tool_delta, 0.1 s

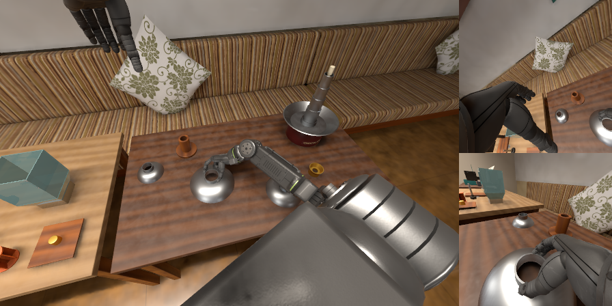R -71 612 390, -38 81 -45, -76 0 65, 55, tips 13 4 105, 20 71 105, 5 72 105, -8 34 51, -18 34 47. L -169 124 315, 0 100 0, 58 0 -81, 81, tips 13 10 103, 18 -89 104, 3 -90 105, -11 -90 102, -24 -88 86. Camera 668, 0 77 64, 100 0 0

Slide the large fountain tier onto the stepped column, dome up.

R509494470498500503485t501521498i499490499m500489498r500500499l500500498 L500500500500500500500
